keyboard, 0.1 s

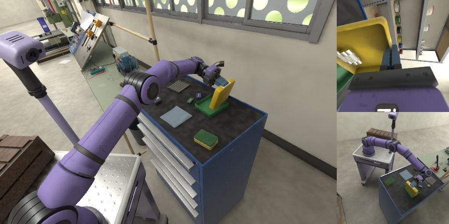R 203 474 726, 63 28 -72, 17 -96 -21, 2. Camera 652, -9 64 76, 99 15 0

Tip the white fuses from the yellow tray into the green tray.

> a6 w7 k3 q1 l3 x2
